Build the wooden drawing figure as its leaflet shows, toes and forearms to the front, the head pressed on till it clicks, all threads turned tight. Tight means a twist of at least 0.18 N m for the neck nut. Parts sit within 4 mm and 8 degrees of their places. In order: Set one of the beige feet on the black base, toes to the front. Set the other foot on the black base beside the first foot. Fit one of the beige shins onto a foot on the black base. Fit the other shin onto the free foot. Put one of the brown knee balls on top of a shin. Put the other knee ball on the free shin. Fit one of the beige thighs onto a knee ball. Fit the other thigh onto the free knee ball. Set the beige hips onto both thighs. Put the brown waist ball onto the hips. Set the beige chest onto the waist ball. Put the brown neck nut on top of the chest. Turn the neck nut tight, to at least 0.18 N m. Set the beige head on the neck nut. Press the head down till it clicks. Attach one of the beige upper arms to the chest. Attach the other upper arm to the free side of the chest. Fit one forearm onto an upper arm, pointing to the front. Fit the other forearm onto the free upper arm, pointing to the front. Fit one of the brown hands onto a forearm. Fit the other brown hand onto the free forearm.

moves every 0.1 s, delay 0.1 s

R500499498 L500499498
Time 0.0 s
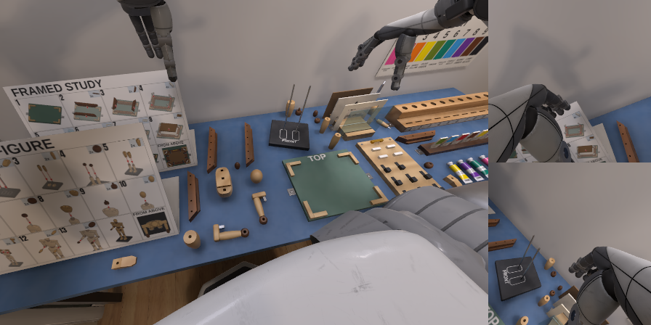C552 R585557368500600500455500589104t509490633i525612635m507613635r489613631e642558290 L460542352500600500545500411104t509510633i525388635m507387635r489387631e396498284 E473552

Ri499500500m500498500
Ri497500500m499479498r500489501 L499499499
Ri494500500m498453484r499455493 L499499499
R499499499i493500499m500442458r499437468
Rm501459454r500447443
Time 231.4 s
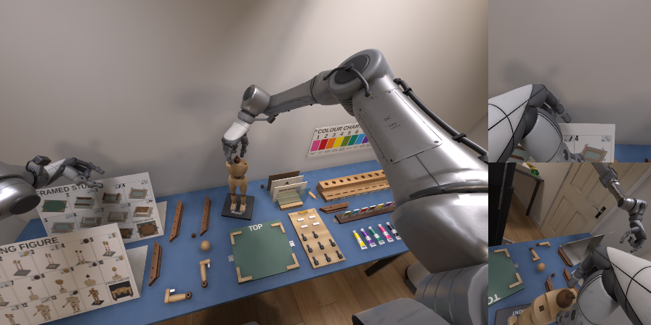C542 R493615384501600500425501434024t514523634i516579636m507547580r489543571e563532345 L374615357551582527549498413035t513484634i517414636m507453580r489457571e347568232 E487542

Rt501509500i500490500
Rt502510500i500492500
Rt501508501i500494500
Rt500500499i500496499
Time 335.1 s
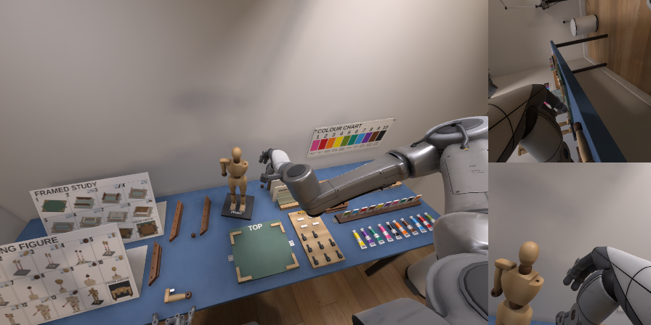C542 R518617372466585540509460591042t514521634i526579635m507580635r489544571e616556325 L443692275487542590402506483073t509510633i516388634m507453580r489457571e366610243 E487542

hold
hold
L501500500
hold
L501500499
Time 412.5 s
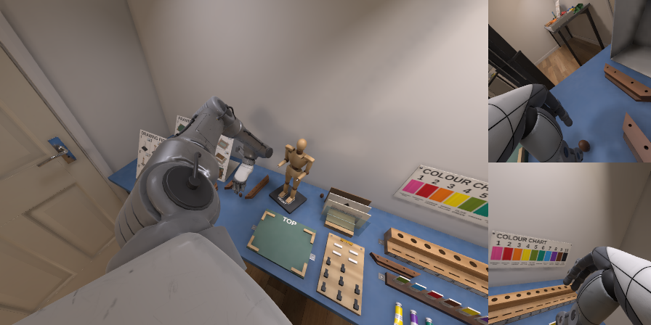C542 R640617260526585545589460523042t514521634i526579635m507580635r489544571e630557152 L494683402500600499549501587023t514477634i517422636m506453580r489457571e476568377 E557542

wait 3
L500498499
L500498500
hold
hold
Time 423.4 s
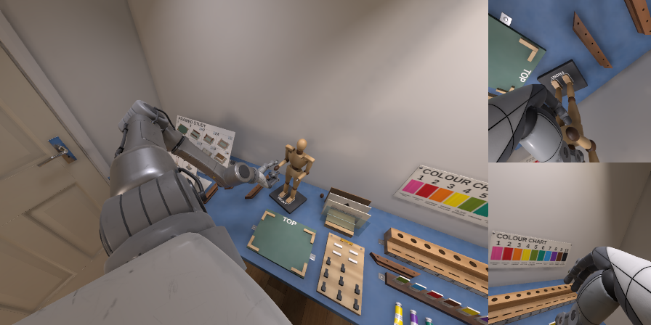C542 R641617261526585545589460523046t513518635i525586637m506574632r489544571e630557152 L536640395574494566477404517028t514480635i516418636m507453580r489456571e427566365 E557542

Rt496476498i493521497m501479453
Ri495512497m501493471
Rm501499488
Rm500500496
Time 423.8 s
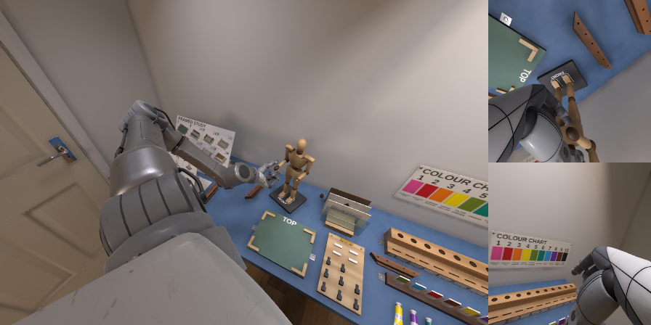C542 R641617261526585545589460523073t509490633i516612634m506547582r489544571e630557152 L536640395574494566477404517028t514480635i516418636m507453580r489456571e427566365 E557542

hold
R503497495499498500500t501505501i500497501m500500499 L496499496
R509493489496495501500t501509501i500493501 L491500491
R515487481492491501500t502511500i500490501 L485500486
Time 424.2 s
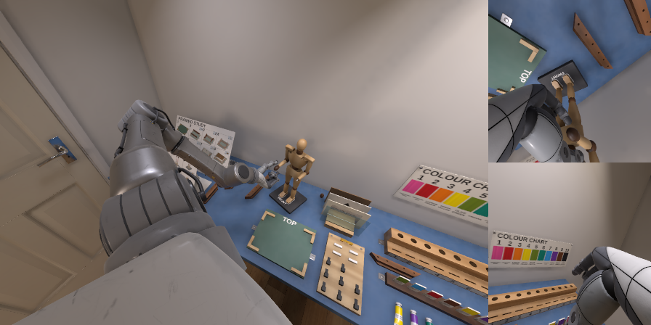C542 R642616259526586545589461525070t509493634i516611635m506547580r489544571e630556151 L535640394574494566477404517028t514480635i516418636m507453580r489456571e427565365 E557542

R520483475490487502500t502510500i500490500 L482500482
R524480471489485502500t502509500i500491500 L480496480
R526479470488485503500t502510500i500490500e480457471 L478490477
R526479471487485503500t502511500i500490500e481458477 L477480474
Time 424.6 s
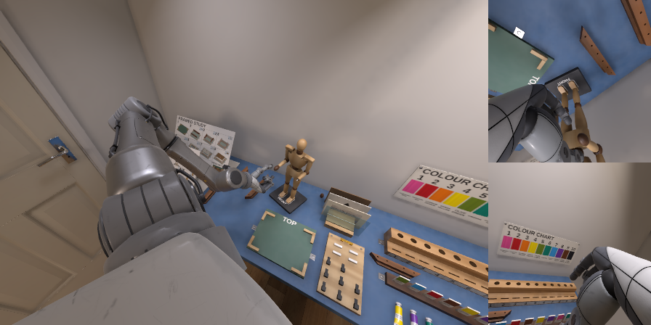C542 R651609248514593533582470549047t512508634i516595636m507547580r489544571e622538136 L527639386575494566477404517028t514480635i516418636m507453580r489456571e422560363 E557542

R525480472488485503500t502511500i500489500e483463485 L477471473
R525480471488484502500t502510500i500489500 L480469474
R526479471488484502500t502509500i500489500 L484473479
R525480472488485502500t501508500i500489500 L490483486
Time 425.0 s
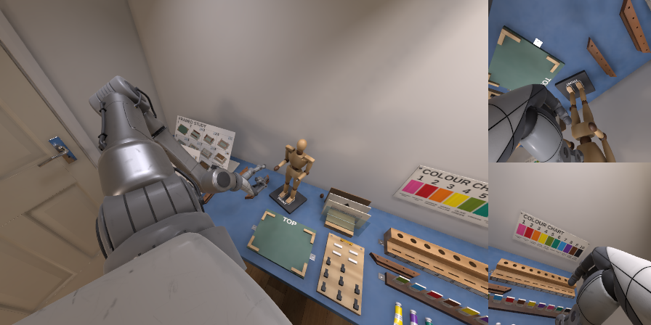C542 R661602236505598519570483570027t514521634i516581636m507547580r489544571e615524131 L519628377574494567478404517028t514480635i516418636m507453580r489456571e420546362 E557542

R525480473487485502500t501507500i500495500e492466507 L495492494
R524481473487485502500t499496500e495471511 L498498499
R523481473487485502500t500506499i501489498m500500499r500500499e499480511
R522481473486485502500t500499500i500498500m500500501r500500501e503487512
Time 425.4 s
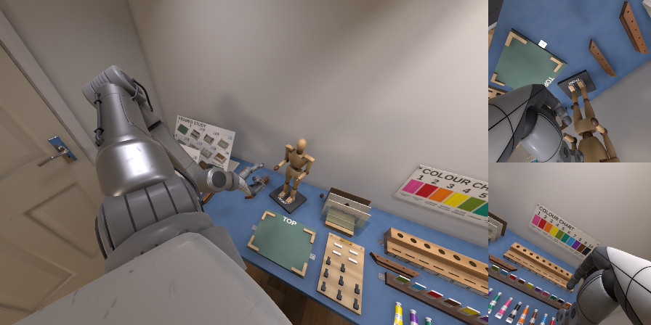C542 R672594225500600504554497584021t514524634i517574635m507547580r489544571e612512133 L517626375574494566477404517028t514480635i516418636m507453580r489456571e420543361 E557542

R522481472486484503500t500504500i499500500m500500501
R522481472486484503500t501510498i501492498m500500499r500500499
R522482473486484503500t500499500i500501500m500500499r500500499
R519484476487485503500t500499501r500499500
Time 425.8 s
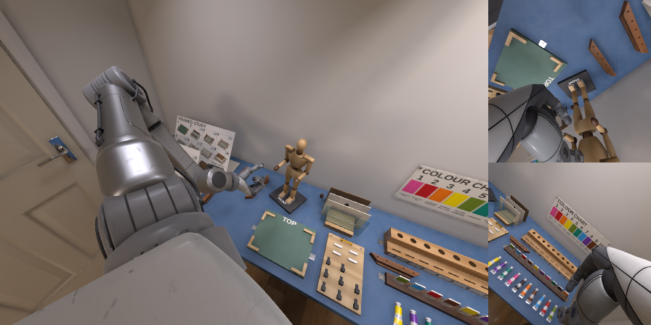C542 R680587215498599488537511592010t515531633i517568634m507547580r489544571e613511136 L517626375574494566477404516028t514480635i516418636m507453580r489456571e420543362 E557542

R515487481490488502500i499506501m500500501r500500501
R509491486493492502500
L499499499
R500499497
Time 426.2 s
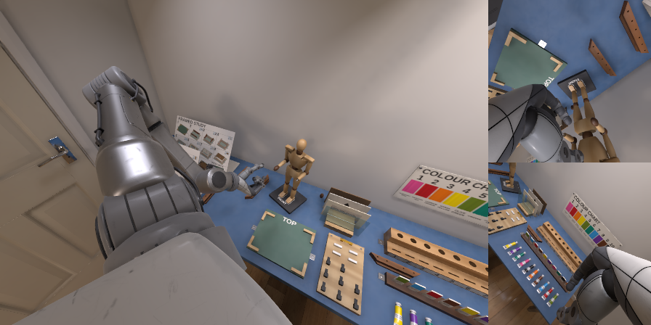C542 R686582207498597477522523595016t515528635i517573635m507547580r489543571e617511141 L517626375574494566477404516028t514480635i516418636m507453580r489456571e419543362 E557542

hold
hold
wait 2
R499500498 L498500500
hold
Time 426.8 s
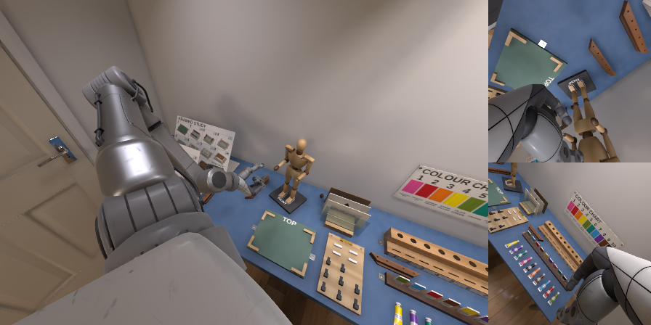C542 R686583207498597476522524595016t515528635i517573635m507547580r489543571e617511142 L517626375574494566477404516028t514480635i516418636m507453580r489456571e419543362 E557542

hold
hold
B500500502
B500501508
B500502518
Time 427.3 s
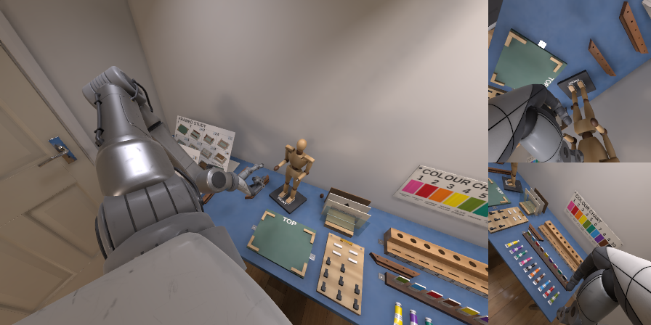C542 R686583207498597476522524595016t515528635i517573635m507547580r489543571e617511142 L517626375574494566477404516028t514480635i516418636m507453580r489456571e419543362 E557542

R499499500 B500503528
B501504538
B501506547
B501507556
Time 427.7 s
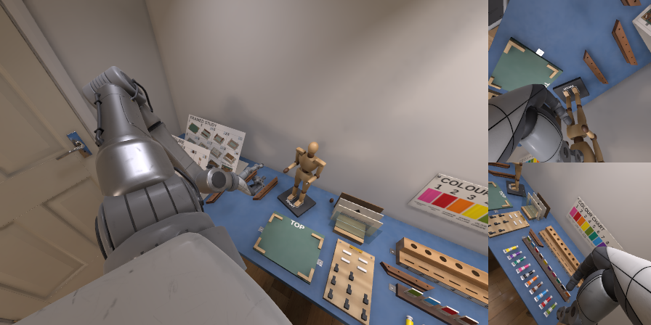C542 R686583207498597476522524595016t515528635i517573635m507547580r489543571e618511145 L517626375574494566477404516028t514480635i516418636m507453580r489456571e417543361 E557542

B500508564
B500508571
B500509576
B501509579
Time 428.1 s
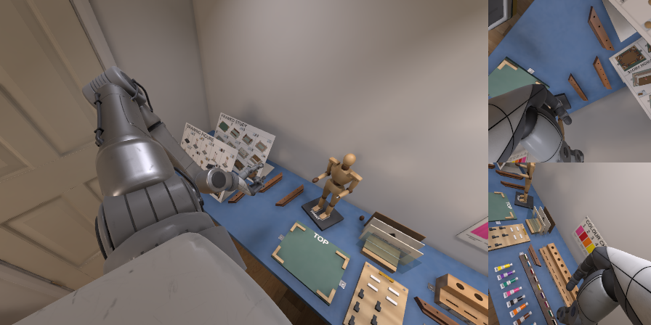C542 R686583207498597476522524595016t515528635i517573635m507547580r489543571e617511142 L517626375574494566477404516028t514480635i516418636m507453580r489456571e419543362 E557542

B501510583
B501510586
B500510586
B500510585
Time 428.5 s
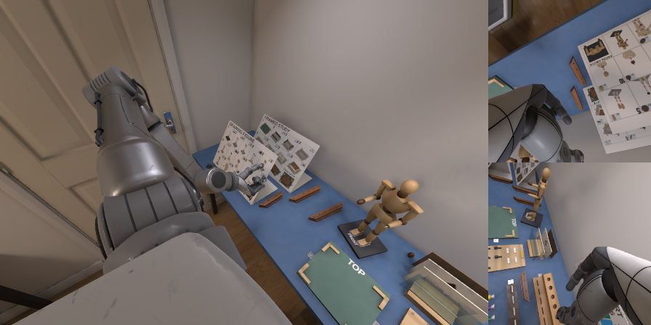C542 R686583207498597476522524595016t515528635i517573635m507547580r489543571e617511142 L517626375575494566477404516028t514480635i516418636m507453580r489456571e419543362 E557542

B500510584
B501509581
B501509576
B500508570
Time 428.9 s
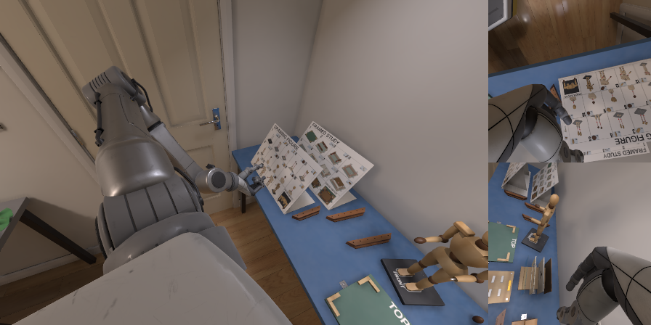C542 R686583207498597476522524594016t515528635i517573635m507547580r489543571e619511145 L517626375575494566477404517028t514480635i516418636m507453580r489456571e416543360 E557542

B500508563
B500506556
B501506547
B500504538
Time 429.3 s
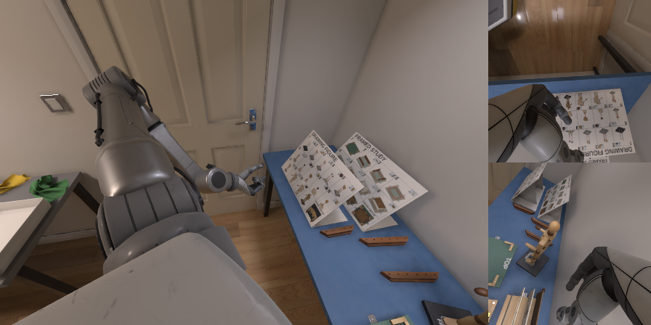C542 R686583207498597476522524594016t515528635i517573635m507547580r489543571e618511143 L517626375575494566477404517028t514480635i516418636m507453580r489456571e417543360 E557542

B500503528
B500502518
hold
hold
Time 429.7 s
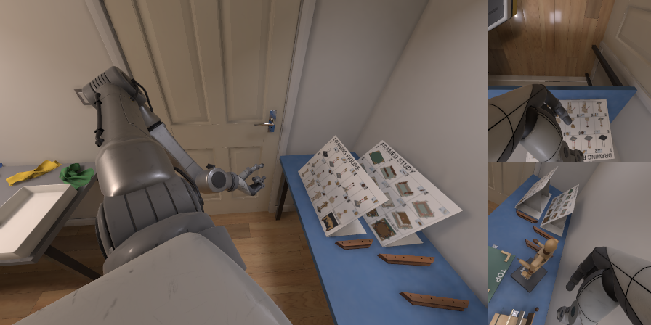C542 R686583207498597476522524594016t515528635i517573635m507547580r489543571e617511141 L517626375575494566477404517028t514480635i516418636m507453580r489456571e420543361 E557542

hold
hold
hold
hold
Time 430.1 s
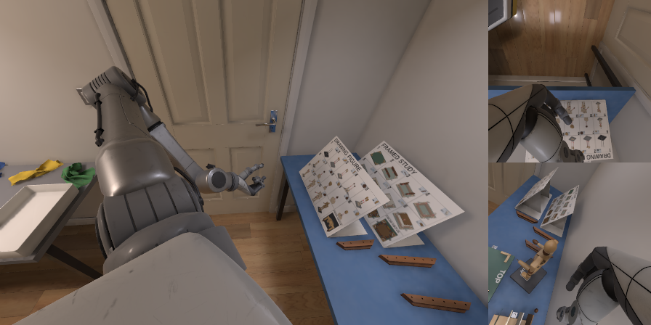C542 R686583207498597476522524595016t515528635i517573635m507547580r489543571e617511142 L517626375574494566477404516028t514480635i516418636m507453580r489456571e419543362 E557542

hold
R499503499e501504502 L499503499e500505500
R499508499e501510502 L499508499e500510500
R499515499e501517502 L499515499e500517500
R499521499e501521502 L499520500e500522500
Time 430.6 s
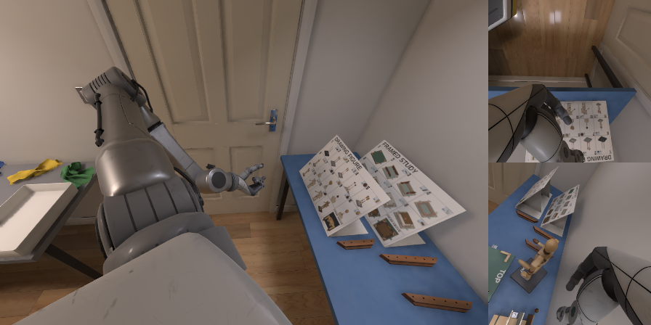C542 R687583207498597476522524595016t515528635i517573635m507547580r489543571e617510142 L517626375574494566477404516028t514480635i516418636m507453580r489456571e419542362 E557542

R499526499e502524502 L499526500e500529501
R499527500e502524502 L499528499e499531501
R499524500e502523502 L499525499e500528500
R499520499e501522502 L499520499e500522500
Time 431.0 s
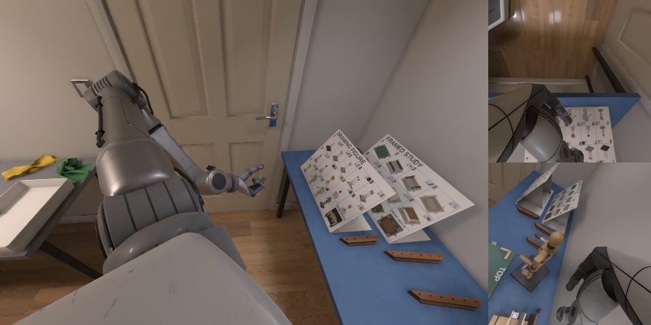C542 R686585207498597476522524594016t515528635i517573635m507547580r489543571e617510142 L517628375574494566477404516028t514480635i516418636m507453580r489456571e419544362 E557542

R499520499e501522502 L499520499e500522500
R499520499e501522502 L499520499e501522500
R499521499e501522502 L499521500e501522500
R499521499e501523502 L500521500e500523500
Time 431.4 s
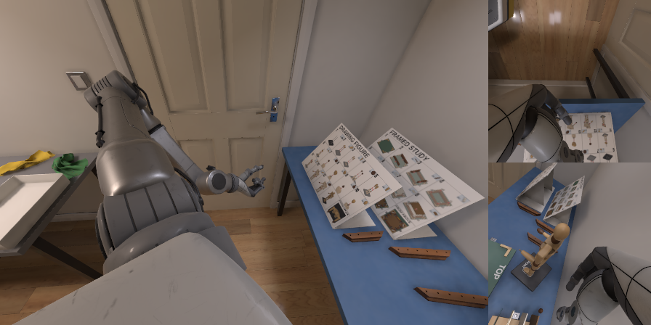C542 R687585207498597476522524595016t515528635i517573635m507547580r489543571e617511142 L517628375574494566477404516028t514480635i516418636m507453580r489456571e419545362 E557542

R499523499e501524502 L500523499e500525500
R499524499e502525502 L499524499e500526500
R499521499e501523502 L499521500e500523500
R499521499e501523502 L499521500e500522500
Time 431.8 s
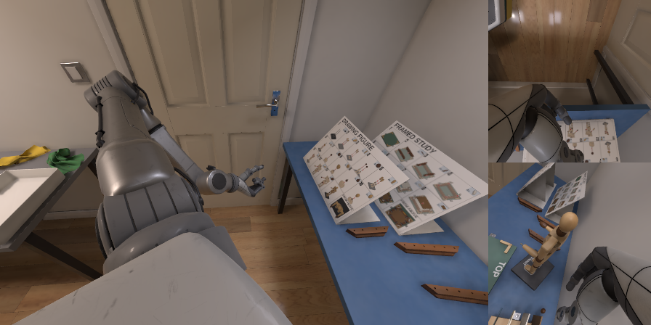C542 R686585207498597476522524595016t515528635i517573635m507547580r489543571e617511142 L517628375574494566477404516028t514480635i516418636m507453580r489456571e419545362 E557542

R499519500e501523502 L499519499e501520500
R499515499e501521502 L499515499e502516500
R499507499e501512502 L499508499
R499502499
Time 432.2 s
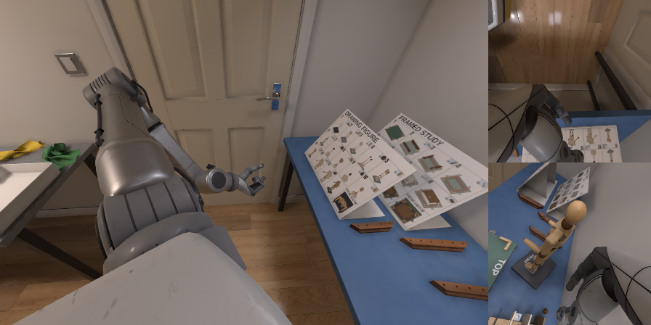C542 R686583207498597476522524595016t515528635i517573635m507547580r489543571e617511142 L517626375574494566477404516028t514480635i516418636m507453580r489456571e419543362 E557542

L499499499
hold
hold
E498500
E486500
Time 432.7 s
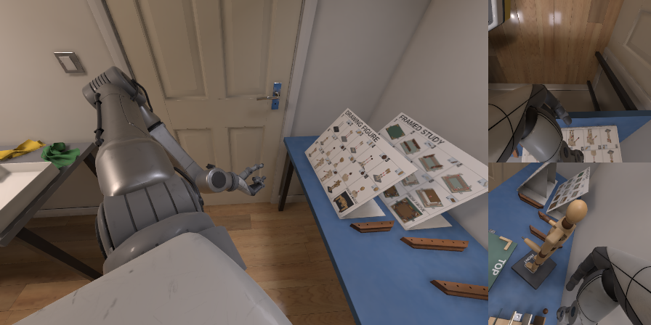C542 R687583207498597476522524595016t515528635i517573635m507547580r489543571e617511142 L517626375574494567477404516028t514480635i516418636m507453580r489456571e419543362 E557542

E461500
E430500
E397500
E369500
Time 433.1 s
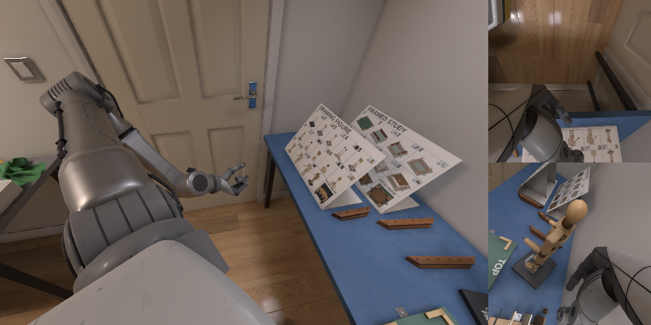C542 R688583239502597476506524597016t515528635i517573635m507547580r489543571e630511163 L492626376562494578475404512028t514480635i516418636m507453580r489456571e398543346 E547542

E349500
E337500
E335500
E342500
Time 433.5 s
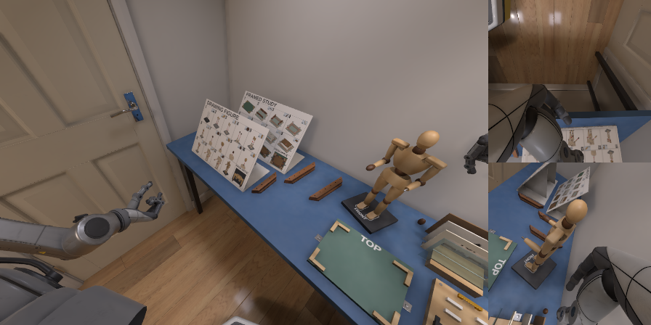C542 R648583345515597481449524583016t515528635i517573635m507547580r489543571e644511250 L409626345506494600472404496028t514480635i516418636m507453580r489456571e349543266 E512542

E360500
E386500
E419500
E453500
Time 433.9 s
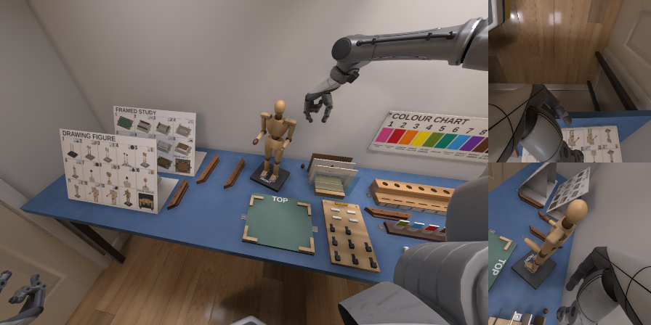C542 R561583406523597493412524542016t515528635i517573635m507547580r489543571e610511325 L360626277451494587479404481028t514480635i516418636m507453580r489456571e353543178 E479542

hold
hold
hold
hold
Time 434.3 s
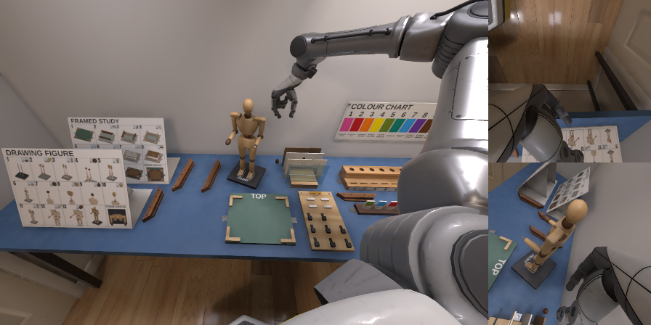C542 R540583412524597495408524531016t515528635i517573635m507547580r489543571e598511337 L356626260441494581481404479028t514480635i516418636m507453580r489456571e360543162 E472542

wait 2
R502510503
R503522508
R504535513
R504542515500501500500
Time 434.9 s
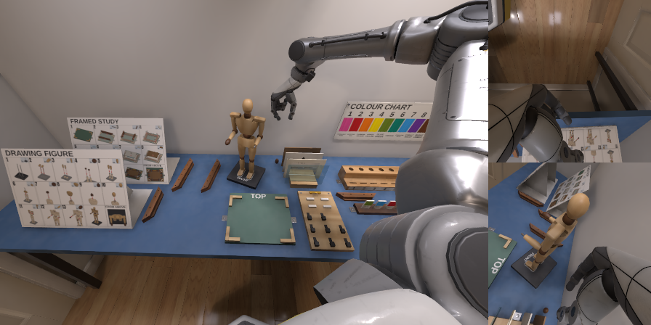C542 R541587414524597495408524531016t515528635i517573635m507547580r489543571e597512339 L356626260441494581481404479028t514480635i516418636m507453580r489456571e360543162 E472542

R505546517e484519517
R504547517e482522518
R504546515e483524517
R504545512e485526515
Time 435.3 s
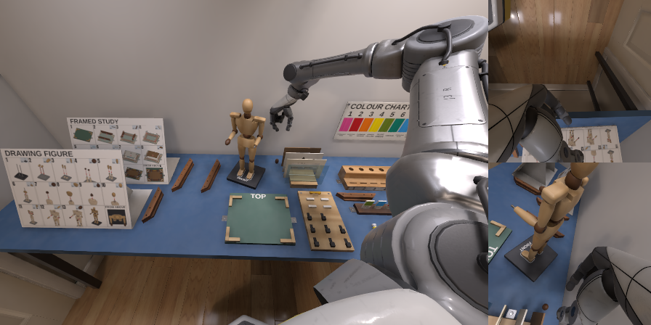C542 R542608422524597494408525532016t515528635i517573635m507547580r489543571e589523347 L356626260441494581481404479028t514480635i516418636m507453580r489456571e360543161 E472542

R503540510e487523511
R502537507501501500500e488523511
R501533504e490521509
R501533502e490520508
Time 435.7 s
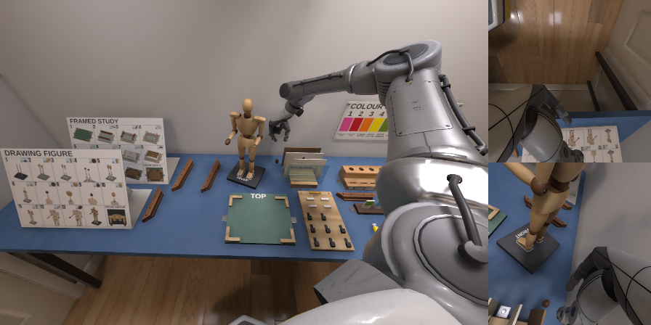C542 R543623425524597494409524532016t515528635i517573635m507547580r489543571e586530350 L356626260441494581481404479028t514480635i516418636m507453580r489456571e360543161 E472542

R501533502
R500533502
R500530501
R500524500
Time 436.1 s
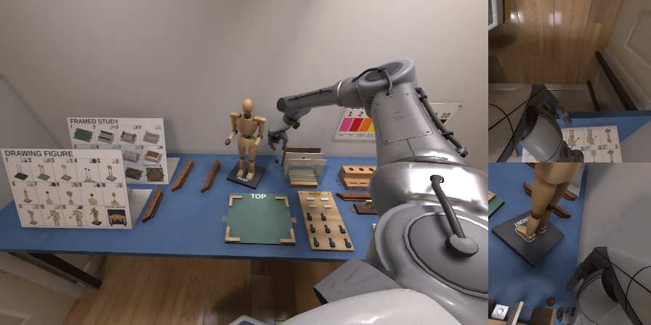C542 R543637427524597494409524533016t515528635i517573635m507547580r489543571e582539353 L356626260441494581481404479028t514480635i516418636m507453580r489456571e360543161 E472542

R501513500
R501504499
hold
hold
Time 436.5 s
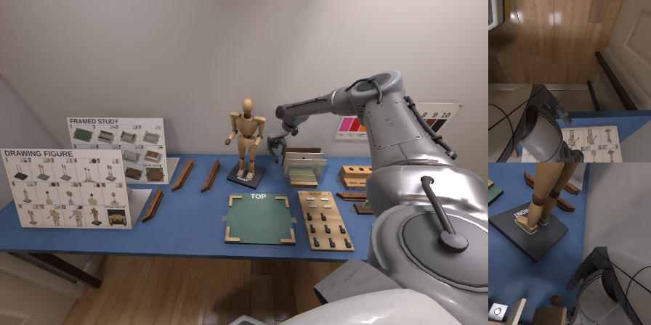C542 R543644427524597495409524533016t515528635i517573635m507547580r489543571e581543354 L356626260441494581481404479028t514480635i516418636m507453580r489456571e360543161 E472542

hold
hold
hold
R500498499
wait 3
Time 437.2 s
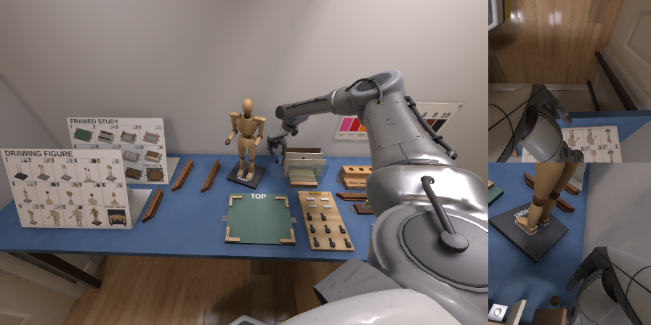C542 R543644427524597495409524533016t515528635i517573635m507547580r489543571e581543354 L356626260441494581481404479028t514480635i516418636m507453580r489456571e360543161 E472542

R498508499
R496517500
R497521500e488516505
R501518500e491513504
R503517498
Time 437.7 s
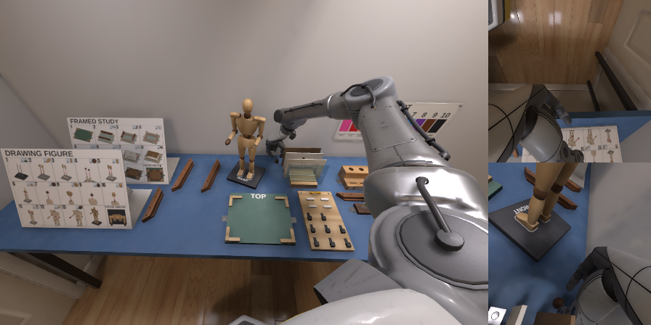C542 R542650427524597495409524533016t515528635i517573635m507547580r489543571e578548355 L356626260441494581481404479028t514480635i516418636m507453580r489456571e360543161 E472542

R505515497
R503509498
hold
hold
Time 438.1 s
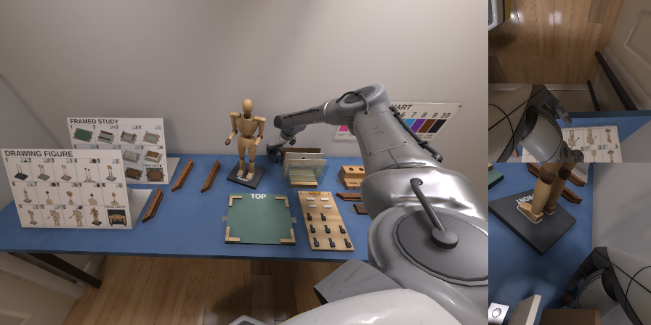C542 R543655427524597495409524533016t515528635i517573635m507547580r489543571e578551355 L356626260441494581481404479028t514480635i516418636m507453580r489456571e360543161 E472542

hold
Rt501506500i500498500
Rt501507500i499496500
Rt501507500
Rt501506500i500496500
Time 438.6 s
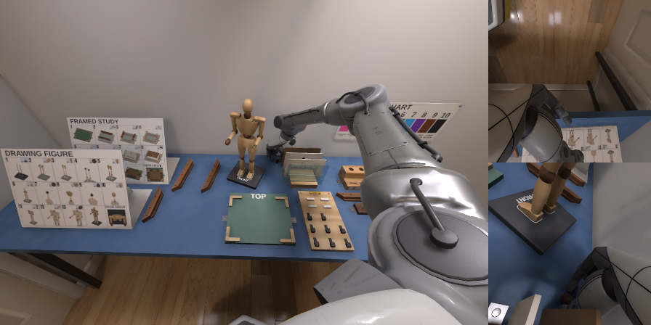C542 R543655427524597495409524533010t516533635i516571635m507547580r489543571e578551355 L356626260441494581481404479028t514480635i516418636m507453580r489456571e360543161 E472542

Rt501505500i501495500
Rt500501500i500498500
Rt500504498i500496499m500500499r500500499
Rt501509497i501492498m500500497r500500497
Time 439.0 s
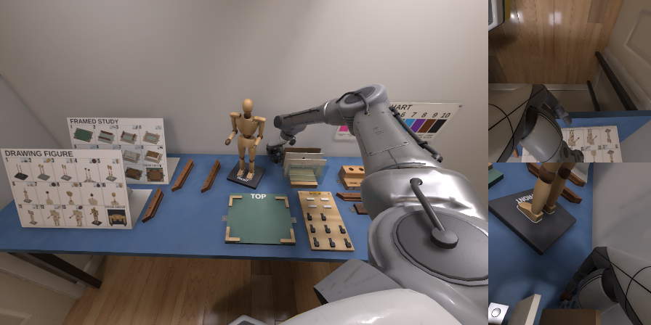C542 R543655427524597495409524533006t516536635i516569636m507547580r489543571e578551355 L356626260441494581481404479028t514480635i516418636m507453580r489456571e360543161 E472542

Rt501512496i502489497m500500496
Rt501511497r500500497
R501493499t501512497i502489497m500500497r500500497
R501482499t501511497m500500497r500500497
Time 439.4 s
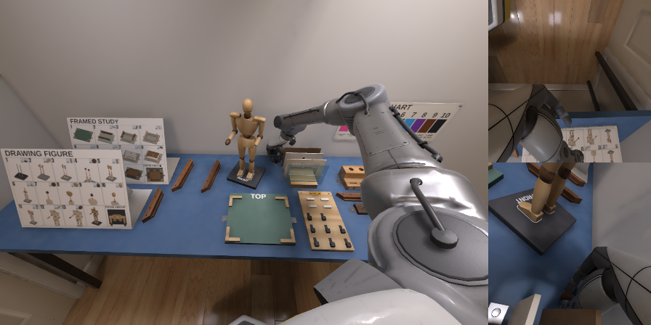C542 R543655427524597495409524533004t516537634i517568636m507547576r489544568e578551355 L356626260441494581481404479028t514480635i516418636m507453580r489456571e360543161 E472542

R501471499t501511497m500500497r500500497
R501466498t501511496i501488496m500500497r500501497e506478497
R502460498501500500500t501511496m500500497r500501497e507471495
R503453498502500499500t501511497m500500497r500501497
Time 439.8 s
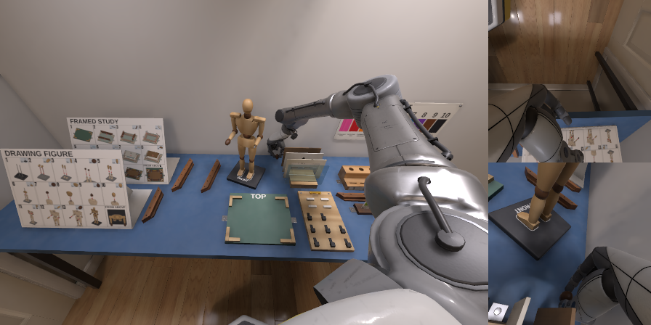C542 R543644427524597495409524533004t516538634i517568635m507547573r489544564e582541353 L356626260441494581481404479028t514480635i516418636m507453580r489456571e360543161 E472542

R504447497503500499500
R504445493504500499500t501511497i502489497m500500497r500501498
R505450486508501497500e522460480
R504462474513502495500
